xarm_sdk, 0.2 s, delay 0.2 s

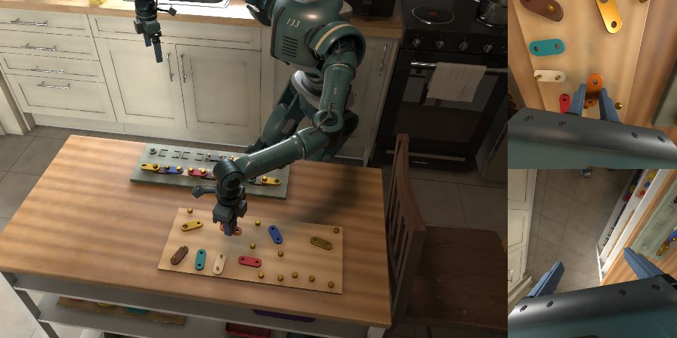R 525 -185 269, 0 0 -100, 0 100 0, 110. L 552 480 65, 1 0 -100, -76 -65 0, 25. Base. Camera 838 1180 1043, -32 -63 -71, -89 46 0
right.set_servo_cartesian([525.0, -184.8, 269.0, 180.0, 0.0, -180.0])
right.set_gripper_position(850)
left.set_servo_cartesian([551.9, 480.3, 65.1, -179.7, -0.3, -49.4])
left.set_gripper_position(191)
base.move(0.0, 0.0, 0.0)

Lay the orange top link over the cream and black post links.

left.set_servo_cartesian([513.2, 387.6, 76.4, -179.8, -0.1, -45.8])
left.set_gripper_position(0)
base.move(-0.2, -0.1, 0.0)
